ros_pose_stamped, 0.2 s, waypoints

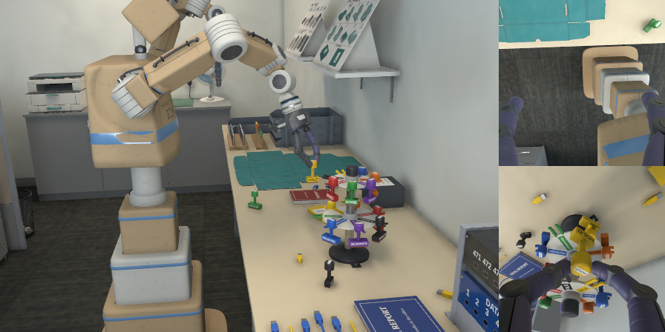R 503 -302 247, 31 -28 -91, 66 75 -1, 18, tips 0 -18 146, 0 16 146. L 266 249 412, 0 0 -100, 0 -100 0, 126, tips 0 75 146, 0 -74 147. Base. Camera 218 -1570 635, 8 95 -29, 100 -9 -3
right_pose: {position: {x: 0.5034, y: -0.3024, z: 0.2475}, orientation: {x: 0.345, y: 0.914, z: -0.079, w: 0.198}}
right_gripper: {position: 0.0180}
right_thumb: {thumb_x: 0.0000, thumb_y: -0.0184, thumb_z: 0.1458}
right_index: {index_x: 0.0000, index_y: 0.0162, index_z: 0.1463}
left_pose: {position: {x: 0.2657, y: 0.2494, z: 0.4123}, orientation: {x: -1.000, y: 0.000, z: 0.001, w: 0.001}}
left_gripper: {position: 0.1261}
left_thumb: {thumb_x: 0.0000, thumb_y: 0.0746, thumb_z: 0.1460}
left_index: {index_x: 0.0000, index_y: -0.0740, index_z: 0.1466}
base: {forward: 0.0000, left: 0.0000, turn_left: 0.000}

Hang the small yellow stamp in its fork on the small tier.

right_pose: {position: {x: 0.5509, y: -0.2971, z: 0.2558}, orientation: {x: 0.343, y: 0.914, z: -0.077, w: 0.202}}
right_gripper: {position: 0.0032}
right_thumb: {thumb_x: 0.0000, thumb_y: -0.0096, thumb_z: 0.1429}
right_index: {index_x: 0.0000, index_y: 0.0039, index_z: 0.1415}
left_pose: {position: {x: 0.2657, y: 0.2497, z: 0.4123}, orientation: {x: -1.000, y: 0.000, z: 0.001, w: 0.000}}
base: {forward: 0.0000, left: -0.0001, turn_left: 0.000}
